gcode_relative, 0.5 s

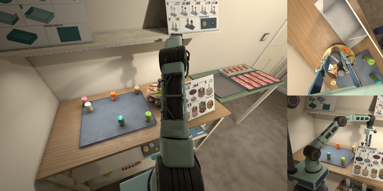R 596 -321 1098, -1 0 -100, -94 35 1, 42. Base. Head -20 43. Camera -2 106 1577, 69 -25 -68, -35 -94 0

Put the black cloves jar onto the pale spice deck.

G91 G1 X0.3 Y0.1 Z-1.8 A0.0 B0.0 C0.5 S33.2
